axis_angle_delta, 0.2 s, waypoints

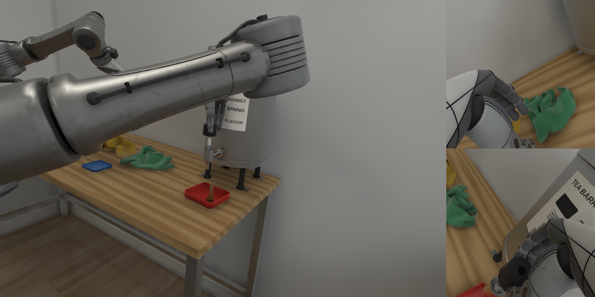R 712 -81 1038, 0 1 -100, 83 56 0, 36, tips 14 26 134, 26 78 135, 7 77 135, -11 73 132. L 602 242 1072, 0 0 -100, -97 -26 0, 36, tips 14 -25 134, 25 -76 135, 6 -77 135, -11 -77 131. Camera 39 -595 1226, 79 54 -29, 58 -81 10

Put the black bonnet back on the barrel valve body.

right position: 0.0 -0.1 -0.1; rotation: -0.33 0.14 -0.93 0.8; gripper: 2.1; thumb: 0.1 3.1 -1.0; index: -0.3 -2.1 -0.6; middle: -0.1 -1.1 -0.3; ring: 0.0 0.0 0.0
left position: 0.0 0.0 0.0; rotation: 0.06 0.26 -0.96 0.4; gripper: 3.6; thumb: 0.0 0.0 0.0; middle: 0.0 0.0 -0.1; ring: 0.0 0.0 0.0
